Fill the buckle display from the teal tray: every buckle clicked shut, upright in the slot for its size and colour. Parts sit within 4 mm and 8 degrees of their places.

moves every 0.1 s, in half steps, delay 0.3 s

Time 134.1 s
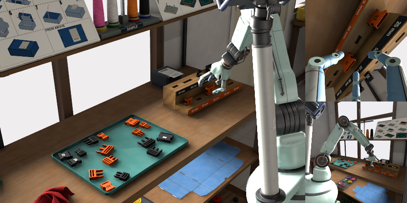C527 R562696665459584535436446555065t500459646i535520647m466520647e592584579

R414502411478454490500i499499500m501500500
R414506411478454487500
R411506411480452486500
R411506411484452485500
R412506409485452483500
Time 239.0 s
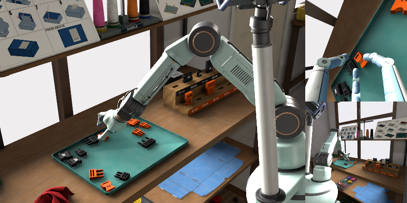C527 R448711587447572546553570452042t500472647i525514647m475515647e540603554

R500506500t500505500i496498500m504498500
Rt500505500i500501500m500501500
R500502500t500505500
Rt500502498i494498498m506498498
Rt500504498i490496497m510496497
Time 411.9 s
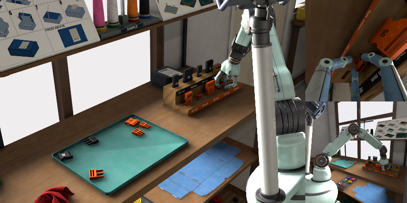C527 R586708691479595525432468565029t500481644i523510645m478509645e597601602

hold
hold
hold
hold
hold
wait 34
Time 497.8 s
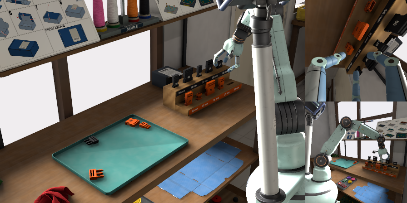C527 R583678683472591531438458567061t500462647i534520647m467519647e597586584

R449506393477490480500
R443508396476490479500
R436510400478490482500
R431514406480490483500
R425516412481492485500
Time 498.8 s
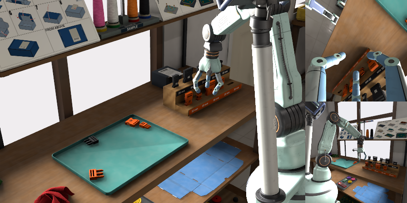C527 R554683625496600501423496563061t500462647i534520647m467519647e589576558

R389530459484494490500
R384532469485494492500
R384536480486494493500
R384538490486496493500
R385538497488496495500
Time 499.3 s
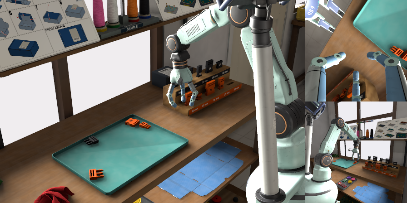C527 R526690609510598484419517556061t500462647i534520647m467519647e574584567

R383540507490496495500
R384542514492496497500
R398542518493498498500
R414538520493498498500
R441530517496498498500
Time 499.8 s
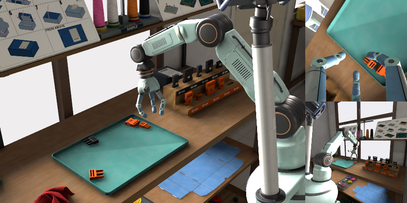C527 R495700606518595474418529549061t500462647i534520647m467519647e550606578

R467524513496498498500
R487514506
R497506503
hold
hold
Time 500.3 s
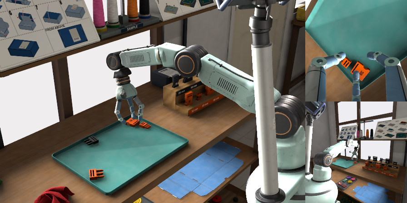C527 R476709609522592469418535545061t500462647i534520647m467519647e534635584

hold
hold
R501500502
hold
hold
hold
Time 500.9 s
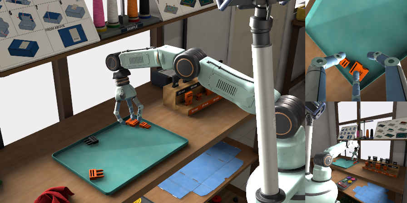C527 R475709609522592469418535545061t500462647i534520647m467519647e534636584

R500508500
R500514500501502502500
R500512500
R500508500500500500500
R500508497
R499506493m499502501
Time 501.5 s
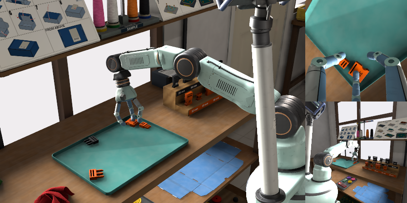C527 R475711610521593469418534546061t500462647i534520647m467518646e534636584

R495504486m498503501
R494504478m497504502
R494504468
R494504463m497505502
R499506466
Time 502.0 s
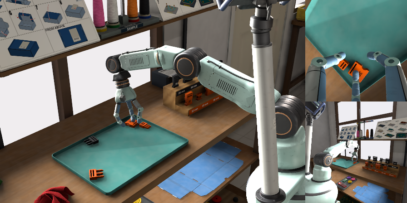C527 R475712608521593469418534546060t500462647i534520647m468517646e534635583

R504504475m498505501
R504494486m498505501
R502484499500500500500
R498486525507500496500m499501500
R496494546515500492500m501498500
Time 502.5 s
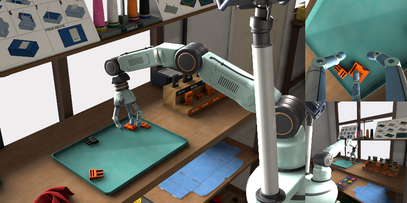C527 R475711601521593470418534546061t500462647i534520647m467519647e534629579

R496508541517500493500
R497514524517500493500
R498510510512500495500
Rm501499500
hold
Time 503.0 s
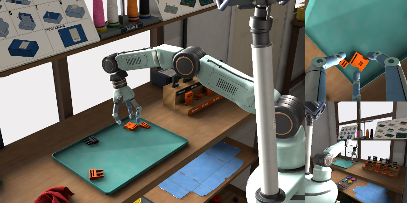C527 R474710608525594479420532550062t500462647i534520647m466521647e533633580

hold
R500506503500498500500
R499512508498496501500
R498516507
R500516503
R500516500
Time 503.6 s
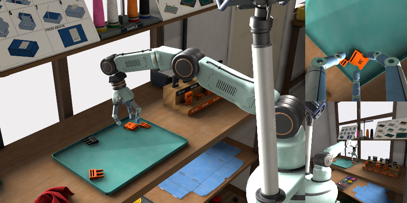C527 R474711609527595483420532550061t500462647i534520647m467520647e532635580

R500516500t500506500i495497500m505496500
R500512500m505496500
Rt500506500i495497500m505497500
R499506498500500500500t500505500i495497500m506498500
Rt500503499i497498499m505499499
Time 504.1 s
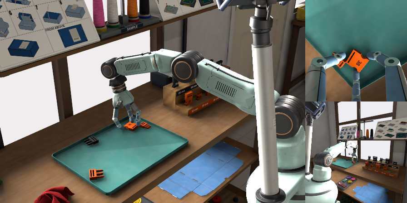C527 R474715610527595483419532549059t500463647i533519647m467518647e531638580

R502506499t500505498i493497497m509497497
Rt500507497i489495496m513495496
Ri488495497m512496496
hold
hold
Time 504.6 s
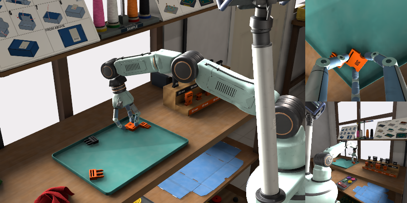C527 R473716611526595483419531549046t500472646i529515646m471514647e531637580

hold
R500486500t500497501i492500498m508500498
R504472502503500500500t500499500i490499497m511499497
R529456515510504502500i489498497m511498497
R556446528517506501500t500502500
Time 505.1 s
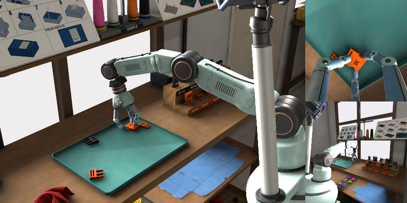C527 R474716610526595483419531549041t500477644i529512646m472511646e531637580

R581442538524508500500t500501500
R595446539531506502500
R602446538534504505500
R607444534536502508500
R606446532537500512500
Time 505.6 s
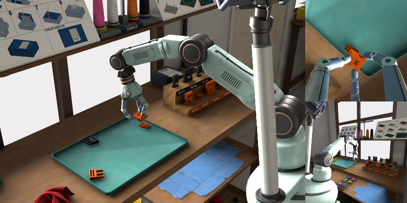C527 R482706615525596491420526555041t500477644i529512646m472511646e540618579

R606446529539498517500
R609446530538496522500
R609446530539496527500
R613448531539494532500
R611452530538494534500
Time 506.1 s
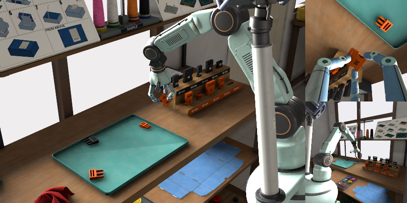C527 R513690627514596526421495561041t500477644i529512646m472511646e566587567

R611452533535496536500
R610454537530498535500
R609458540525500531500
R606464542519504528500
R606466548514506525500
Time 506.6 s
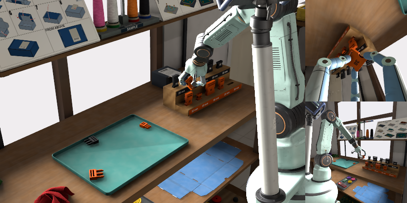C527 R542676637483580557427451548041t500477644i529512646m472511646e595572547

R607468555510506523500
R606480563506502524500
R600492572500498527500
R594508583494494527500
R586522589491490524500
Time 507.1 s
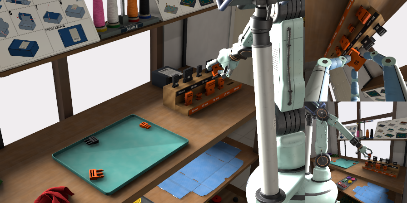C527 R571666650466563570445426540041t500477644i529512646m472511646e596571539

R569540591492494515500
R554554594495498507500
R535566594497500503500
R521576593498500501500
R507582590498498501500
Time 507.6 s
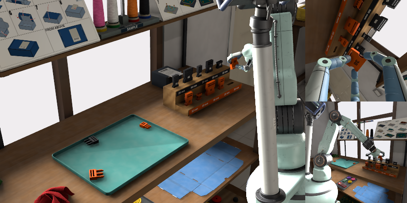C527 R595670672449558563460419542041t500477644i529512646m472511646e602578570

R497584585498496501500
R488580574500494500500
R483570560502494499500
R485550540
R489530523500498500500
